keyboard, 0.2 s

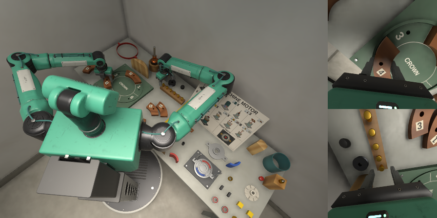R 37 937 719, -1 100 0, -70 0 -72, 48. L -368 961 745, 0 100 0, 100 0 -7, 49. Base. Camera 1015, 4 88 47, 100 -4 0

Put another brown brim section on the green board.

R> d1 f2 w2 x16 L> a1 f2 w1 e1 x10
